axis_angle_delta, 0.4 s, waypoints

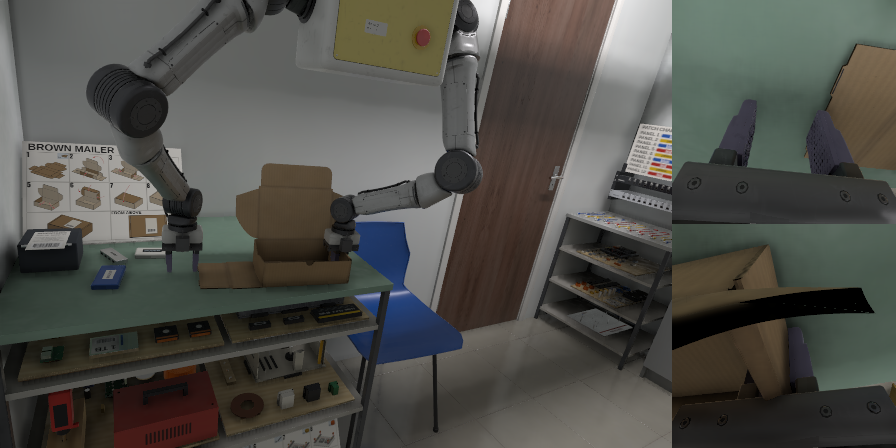R 113 -51 845, 0 1 -100, -7 -100 -1, 12. L 145 384 854, 0 0 -100, -7 -100 0, 50. Base. Camera -872 464 1332, 85 -42 -31, -40 -91 13

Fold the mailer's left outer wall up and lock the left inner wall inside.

right position: -0.1 0.0 -0.7; rotation: -1.00 0.02 0.08 0.4
left position: 0.0 0.2 -2.1; rotation: 0.97 0.20 -0.16 0.1
base: 0.0 0.0 0.0
